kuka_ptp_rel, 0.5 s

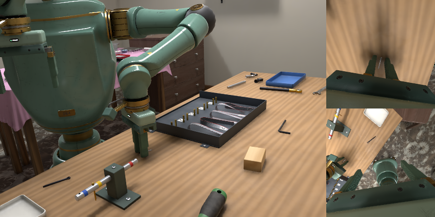R joints 123 13 -97 92 -103 106 -137, 476 -11 225, 0 0 -100, 0 -100 0, 110. L joints 105 48 -114 109 109 -81 16, 476 236 12, 0 0 -100, -93 -36 0, 24. Torso joints 247. Camera 1179 199 379, -93 14 -34, 17 98 -7

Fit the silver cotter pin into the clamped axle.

L: PTP_REL {A1 4.33, A2 -9.79, A3 -4.58, A4 -4.49, A5 8.51, A6 -11.55, A7 8.17}
L: GRIP(23.8)
